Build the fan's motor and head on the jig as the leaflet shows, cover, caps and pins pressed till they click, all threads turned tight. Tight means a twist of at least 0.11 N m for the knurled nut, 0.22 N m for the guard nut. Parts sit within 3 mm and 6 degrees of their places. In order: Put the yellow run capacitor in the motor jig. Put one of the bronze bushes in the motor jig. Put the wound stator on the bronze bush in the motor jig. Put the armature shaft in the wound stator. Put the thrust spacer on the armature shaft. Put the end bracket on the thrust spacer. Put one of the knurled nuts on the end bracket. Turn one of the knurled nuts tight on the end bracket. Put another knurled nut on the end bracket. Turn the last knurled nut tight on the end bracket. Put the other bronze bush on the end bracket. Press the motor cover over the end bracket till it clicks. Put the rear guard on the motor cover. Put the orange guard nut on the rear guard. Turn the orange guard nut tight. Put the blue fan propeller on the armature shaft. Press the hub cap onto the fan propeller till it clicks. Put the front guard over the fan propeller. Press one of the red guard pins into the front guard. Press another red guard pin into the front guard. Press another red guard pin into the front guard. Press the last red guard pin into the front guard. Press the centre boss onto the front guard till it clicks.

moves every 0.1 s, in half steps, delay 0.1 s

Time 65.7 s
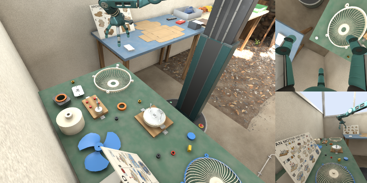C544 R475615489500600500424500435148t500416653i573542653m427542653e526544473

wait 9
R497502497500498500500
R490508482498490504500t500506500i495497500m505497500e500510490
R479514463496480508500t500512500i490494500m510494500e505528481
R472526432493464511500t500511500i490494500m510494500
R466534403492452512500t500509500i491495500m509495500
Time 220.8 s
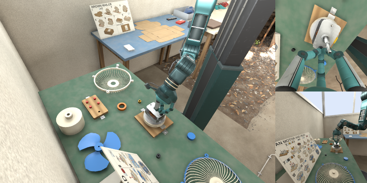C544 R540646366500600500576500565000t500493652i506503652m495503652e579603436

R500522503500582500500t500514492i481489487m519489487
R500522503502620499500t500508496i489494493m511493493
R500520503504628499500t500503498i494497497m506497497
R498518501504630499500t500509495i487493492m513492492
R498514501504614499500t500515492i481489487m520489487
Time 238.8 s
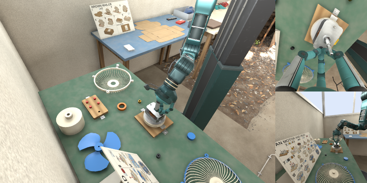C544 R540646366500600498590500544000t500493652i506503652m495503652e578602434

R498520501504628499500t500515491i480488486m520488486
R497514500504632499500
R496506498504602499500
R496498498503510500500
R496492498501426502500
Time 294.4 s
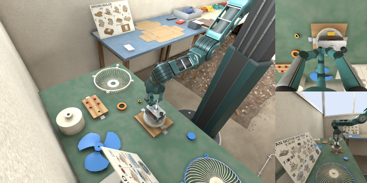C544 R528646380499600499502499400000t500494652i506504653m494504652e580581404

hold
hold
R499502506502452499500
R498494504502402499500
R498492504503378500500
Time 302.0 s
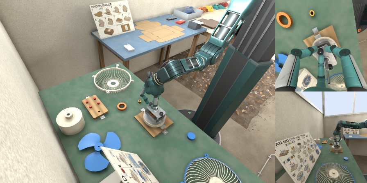C544 R528649381500600500595500469021t500481653i517510652m484509653e596594416

Rt500505500i496498500m505497500
Rt500500499i496498500m501500499
Ri496498500m500500499
Ri496497500
Rt500512495i489493493m515491492
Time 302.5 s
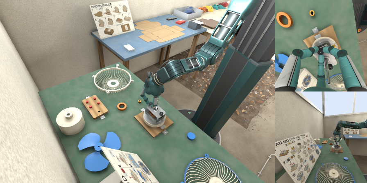C544 R528649381500600500595500469016t500482652i512507653m485509653e596594416

Rt500521490i479488485m525485484
Rm523486486
R499498498500506500500t500521489i478487484m525485483
R499498498500542500500t500524487i475486481m527484480
R499498498500582500500t500526485i472484478m530482477
R499498498500604500500t500529482i470482474m532481473
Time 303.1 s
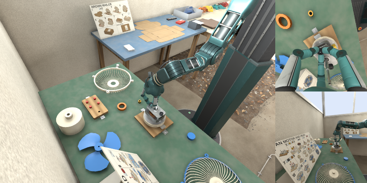C544 R528649381500600500583500444011t500484652i510506652m488507652e593592413

R499498498500608500500m532480473
R498498501500608500500m532481474
R501500502500492500500t500528483m532481474
hold
hold
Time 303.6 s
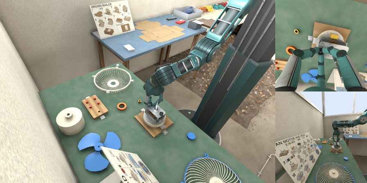C544 R528650380500600499556499417011t500485652i511507652m488507652e589588409

hold
hold
Rt500524486i473484478m528483478
Rt500510495i488493493m513492493
Rt500499500i500500501m500500501
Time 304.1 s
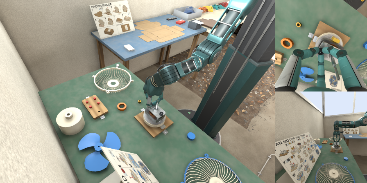C544 R528649380500600500558500419011t500485652i511506652m488507652e589588409

Rt500499500i501500500m499500500
Rt500499500i501501500m499501500
Rt500499499i502501499m499501499
Rt500497499i503502499m498501499
R500500500m498501499
Ri502501500m498501499
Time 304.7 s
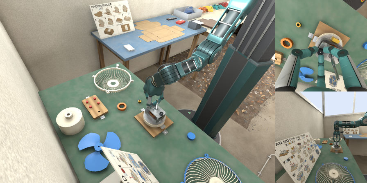C544 R528649381500600500559500419019t500480652i514508651m485509652e589588409

Rt500501500i502501500m498501500
R499500498500498500500t500501501i502501501
R499500498500470500500t500500501i502501501
R500498500500436500500i502501501
R501498502500416500500
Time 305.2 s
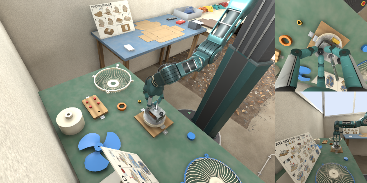C544 R528649380501600500575499433023t500480652i517510652m483510652e591590411

R500498503500414500500
R500500503500440503500
R498500501500474503500
hold
hold
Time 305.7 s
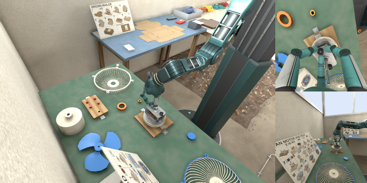C544 R528649381500600500596500470024t500480652i518510652m483510652e596594416

Rt500502500i499499500
Rt500505500i496498500m503498501
hold
Rt500505500i496498500m504498500
Rt500500499i496498500m505497500
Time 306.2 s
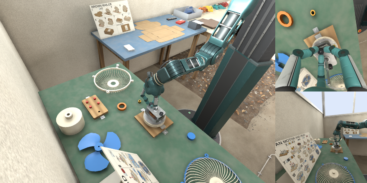C544 R528649381499600500595500470016t500483653i514508653m486508653e596594416

Ri496498500m505497500
Rt500505498i496498498m504498498
Rt500517493i483490489m517490489
Rt500527486i472484478m528484478
Rt500529482i468481473m532481473
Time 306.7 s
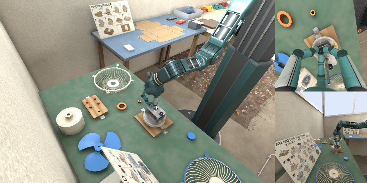C544 R528649380499600500595500470012t500485652i512507652m488507652e596594416

hold
R503498500499512498500i468481473m531482474
R503498500499526498500t500527483i468481473
R503500500502534499500i468481473
R500500500500494500500
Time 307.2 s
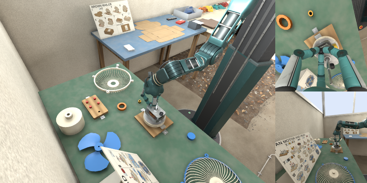C544 R527649381500600500590500457011t500486652i512507652m488507652e595593414

hold
hold
hold
hold
Rt500520488i474485481m524486482
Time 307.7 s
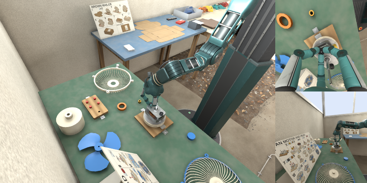C544 R527649380500600500594500465014t500485652i513508653m488507652e596594416

Rt500507497i490494495m509495495
Rt500499500i500500501m499500500
Rt500499500i501500500
Rt500499500i501501500m499501500
Rt500499499i502501499m499501499
Rt500497499i503502499m497501499
Rt500497499
hold
Rt500499501m498501501
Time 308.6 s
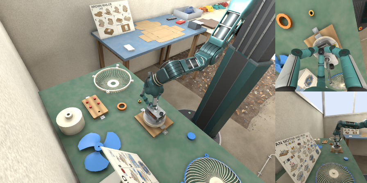C544 R527649380500600500594500465021t500481651i517510652m484509651e596594416

R500498500
R501498502500496500500
R503498500500492500500t500499500
Rm499501500
hold
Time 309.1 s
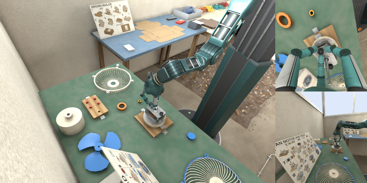C544 R528649381500600500595500468024t500479652i517510652m483510652e596594416

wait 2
Rt500504500i497498500m504498500
hold
Rt500504500
Rt500499500i497498500m504498500
Rt500499500i497498501m504498500
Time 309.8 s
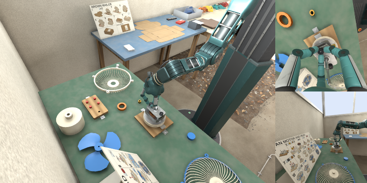C544 R528649381500600500595500468018t500482653i514508652m486508652e596594416

R500500500i497498501m504498500
Rt500501500i500500499m501500500
Rt500510496i489494493m511493493
Rt500518491i479488485m522487485
Rt500524486i471484478m530483477
R500500500500522500500i472484479
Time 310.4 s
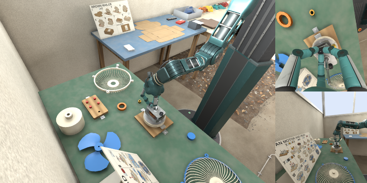C544 R528649380500600499595500468012t500484652i512507651m488507652e596594416

R501500502500562500500t500517491i477487484m523487484
R501500502502594499500t500520489i474485481m526485481
R500500500502608499500t500522487i471483478m529484477
R497500500502610499500t500525484i470483475m532482473
R497500503502610499500t500526484i471484477m531483474
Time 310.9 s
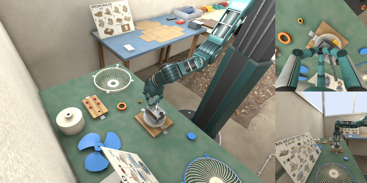C544 R528649380500600499555499417011t500483652i510506650m490506651e587586407

R499498506502586499500m529483476
R501498507502546499500
R501498507500516500500
hold
R501498502500498500500
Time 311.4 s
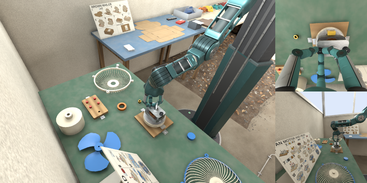C544 R528649380499600500511500401011t500482652i510506650m490506651e581580403

hold
hold
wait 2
Rt500516492i484490489m517490489
Rt500502499i498499499m502499499
Rt500499500i501500500m499500500
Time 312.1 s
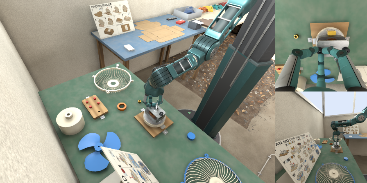C544 R528649380499600500513501401012t500481652i511506651m490506651e581580403

Rt500499500i501501500m499501500
Rt500499499i501501499m499501499
Rt500499500i501501500
Rt500499500
hold
R501500502500482500500t500501500
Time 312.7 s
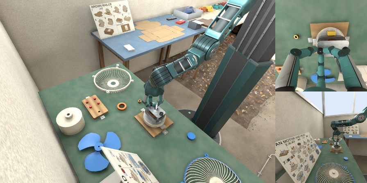C544 R528649380500600500512500401018t500479652i513508651m487508651e581580403

R501500504499442498500t500502500
R503500503499410498500
R503498503500398500500
R501500502498396501500i499500499m501499499
R501500502498394501500
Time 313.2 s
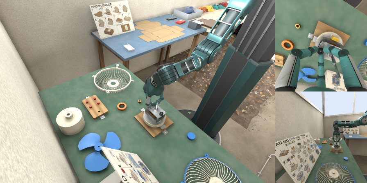C544 R528649380501600500568499427017t500481652i514508651m486508651e591590411

R500500503498412501500m502499499
R498500501501452502500
hold
R500500500
Rm502499500
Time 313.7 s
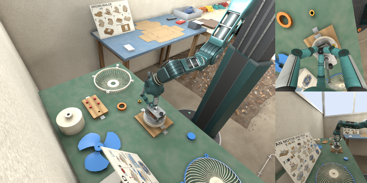C544 R528649380500600500595500468017t500481652i514508651m487508651e596594416

hold
Rt500504501i503502502m497502502
Rt500504500
Rt500505500
Rt500510495i488493494m513492493
Rt500522487i473484481m528484480
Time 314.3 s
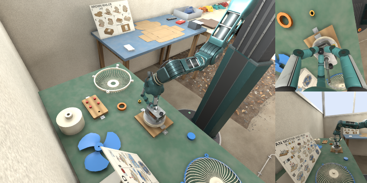C544 R528649381500600500595500468018t500484653i516509652m485509653e596594416

Rt500531477i463478466m538478465
R502500499500518500500t500532476i464479466m538478464
R502500499499558498500i465480468
R502500499499592498500i467481470
R500508500500608500500t500525482i467481470m534480468
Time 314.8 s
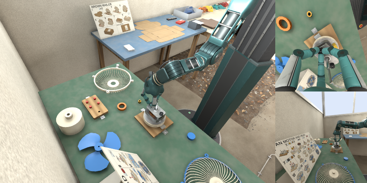C544 R528648380500600499583499445005t500490649i510506649m491505650e592591412

R499502498500476500500t500526481i467481469m534480467
hold
hold
hold
hold
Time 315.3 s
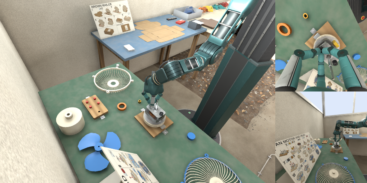C544 R528648380500600498584499446005t500490649i510506649m491505650e593592413

R500504500502538499500
R500504500500572500500
R500504500501560502500
hold
hold
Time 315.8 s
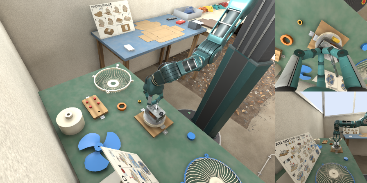C544 R527648380499600499561500421005t500490649i510506649m491505650e589588409

R500504500
R500500500500500500500
hold
hold
hold
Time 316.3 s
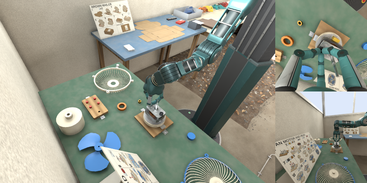C544 R527648380499600499561500421005t500490649i510506649m491505650e589589409

hold
Rt500521485i472484476m528484475
Rt500506496i489493493m511494492
Rt500491503i505503502m493504502
Rt500488503i509505503m489506503
Rt500486504i511507504m487507503
Rt500489503i508505503m492505502
Rt500497501i503502501m497502501
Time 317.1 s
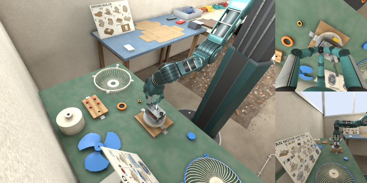C544 R528648380499600499561500421027t500478652i518511652m481511652e589588409

Rt500501500
Rm501500500
hold
hold
R495490509t500496500i503502500m496502500
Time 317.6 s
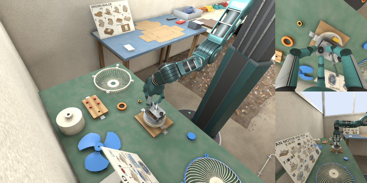C544 R527648380499600499561500420029t500477653i520511653m480511653e589588409

R489482522t500492500i507504500m493504500
R477492545500494497500
R467516567502488499500
R462546576502486499500
R463568575500486500500
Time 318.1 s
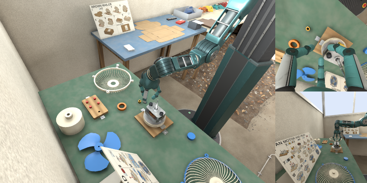C544 R521650393500600500566500425045t500469653i526515653m474515653e588590415

R466578565500488500500
R474578556501490502500
R479564541501492502500
R486546527
R492522515
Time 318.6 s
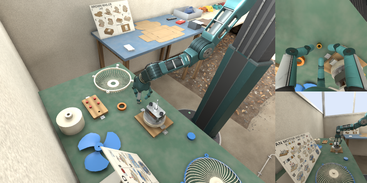C544 R514667405501600500572499430045t500469653i527515653m473515653e583589420

hold
R500500500
hold
hold
hold
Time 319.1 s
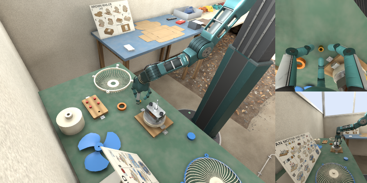C544 R514668406500600500572500430045t500469653i527515653m473515653e583589420

R500512500t500506500i495497500m505497500
R502524499
R502524499t500506500i495497500
R502516499t500506500i495497500m505497500
R500508500t500506500i495497500m505497500
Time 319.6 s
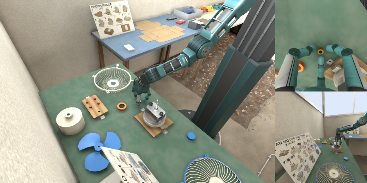C544 R514673406500600500572500430032t500476653i521512653m479512653e581588419

Rt500506500i495497500
Rt500506500i495497500m505497500
Rt500506500i495497500m505497500
Rt500506500i495497500m505497500
Rt500506500i495497500m505497500
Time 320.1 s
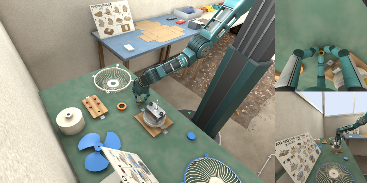C544 R514673406500600500572500430015t500485653i514508653m485508653e581587419

Rt500501499i497498499m501499499
Rt500504498i494497497m506497497
Rt500508496i490494494m511494494
Rt500511494i487493492m514492492
hold
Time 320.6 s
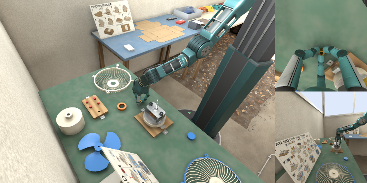C544 R514673406500600500572500430012t500487653i512507653m486508653e581587419

R500496500
R500490497500498500500t500509496
R507474489500496500500
R513458479500494500500
R520434465500492500500
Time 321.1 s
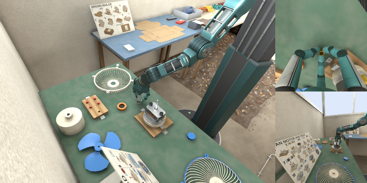C544 R516668404500600500573500432012t500487652i512507652m486508653e585590419

R525416455500490500500
R530404449500488500500
R532404448500488500500
R534404443502488499500
R534406438500486497500
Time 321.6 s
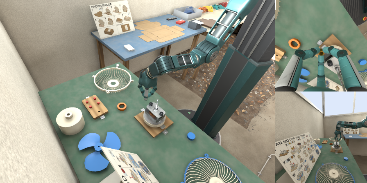C544 R523644391499600501580501440012t500487652i512507652m486508653e592593417

R536412434499484498500
R536418434499484498500
R534432441500488500500
R527450454502490499500
R518480469502492499500
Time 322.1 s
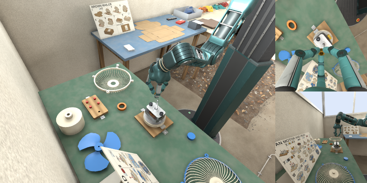C544 R532625376500600501586501450012t500487652i512507652m486508653e593590409

R509506482
R504514492499498498500
hold
hold
hold
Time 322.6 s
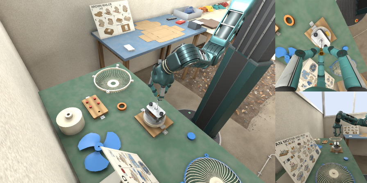C544 R534626373500600501588500452012t500487652i512507652m486508653e593590408

Ri488494494
hold
hold
R498522501
R498542504498500501500
R501546504495500507500
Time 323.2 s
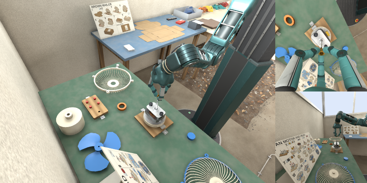C544 R533629373500600500588500452012t500487652i512507652m486508652e594591409

R507536505490500513500i488494493m513492492
R508524504487500519500i488494493m513492492
R508516506487500519500i488494493
R505508503492500512500i488495494m513492493
Ri488495494m513492493
